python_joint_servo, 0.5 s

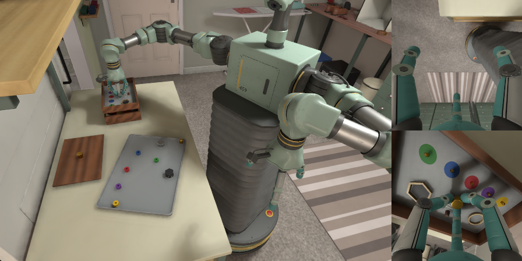R joints 71 88 -78 85 -121 100 -99, 358 -629 95, 0 0 -100, -43 -90 0, 16, tips 0 -15 146, 14 9 146, -14 8 146. L joints 102 60 -82 129 -117 124 -63, 364 268 241, 0 0 -100, 0 -100 0, 142, tips 0 82 147, 71 -41 147, -71 -41 147. Torso joints 390. Base. Camera 802 389 764, -53 -53 -66, -72 69 3
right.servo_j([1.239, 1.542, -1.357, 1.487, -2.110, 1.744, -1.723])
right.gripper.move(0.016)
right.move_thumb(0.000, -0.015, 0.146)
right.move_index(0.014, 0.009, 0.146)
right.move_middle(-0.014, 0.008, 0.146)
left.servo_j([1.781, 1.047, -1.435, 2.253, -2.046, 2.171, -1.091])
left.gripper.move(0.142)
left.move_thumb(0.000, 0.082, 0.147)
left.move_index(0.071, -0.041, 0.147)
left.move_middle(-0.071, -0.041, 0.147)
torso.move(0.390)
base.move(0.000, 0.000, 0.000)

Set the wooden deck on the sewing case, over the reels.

right.servo_j([1.226, 1.540, -1.358, 1.486, -2.104, 1.724, -1.712])
right.gripper.move(0.002)
right.move_thumb(0.000, 0.003, 0.136)
right.move_index(-0.009, -0.005, 0.131)
right.move_middle(0.009, -0.005, 0.131)
left.servo_j([1.774, 1.049, -1.437, 2.256, -2.049, 2.166, -1.088])
torso.move(0.392)
